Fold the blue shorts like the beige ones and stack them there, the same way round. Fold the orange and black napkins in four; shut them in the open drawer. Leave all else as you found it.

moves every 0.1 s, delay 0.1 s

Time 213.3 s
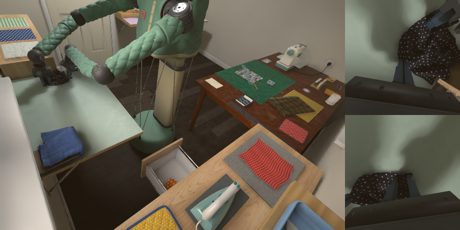C544 R303717516500600499418500443023e335630636 L332713540477596482411487544002e430639460

R502501500500500500497
hold
R502502501500500500497
hold
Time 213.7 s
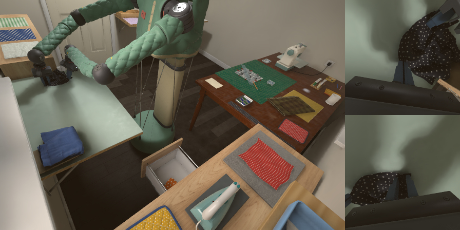C544 R303717516500600499418500443017e335630636 L332713540477596482411487544002e430639460

R502501500500500500497
hold
R502502500500500500497
hold
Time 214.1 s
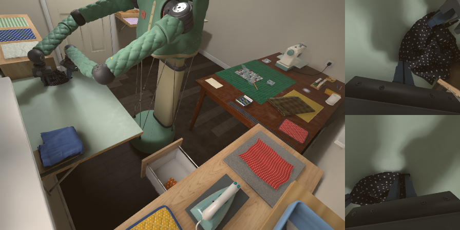C544 R303717516500600499418500443012e335630636 L332713540477596482411487544002e430639460

R502502501501500500497
R502501501
R502501500500500500497
R502502500
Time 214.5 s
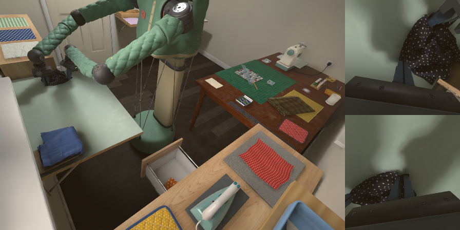C544 R303717517500600500418500443006e335630636 L332713540477596482411487544002e430639460

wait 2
R501501500
hold
R502502500
hold
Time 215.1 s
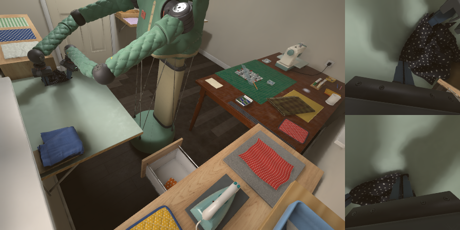C544 R303717517500600499418500443006e335630636 L332713540477596482411487544002e430639460

hold
R502495500500500500504 L502493500499501500500
R502487500 L504488500499503500500
R502478499501499500504 L505482500499504500500
R502472499501499500504 L507478499499505499500
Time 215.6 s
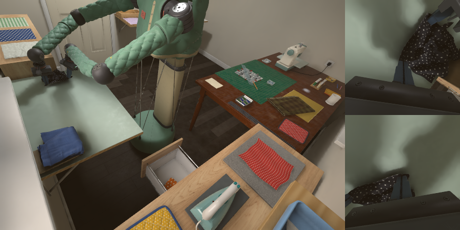C544 R304714517500600499418500443002e334629636 L332711540477596482413488547002e430638459

R504470498501498499500 L508475500499505499500e495487495
R505470498501497499500 L509474499499505498500e495486494
R508471497501497499500 L510474499500505498500e497487493
R509472497501497499500 L512474497500505498500e498488492
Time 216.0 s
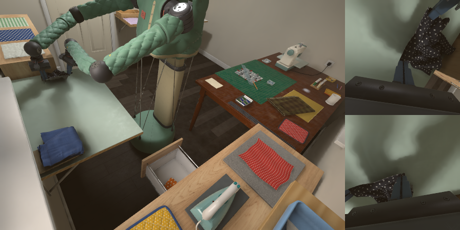C544 R305702516501600501420501440002e332625637 L335701540477596482416490553002e429633455

R511472496501496499500 L513473497500505498500
R512472496501496499500 L513472497500505498500
R513472496500497499500 L513472497500505498500
R513472497500497499500 L514474497499505497500
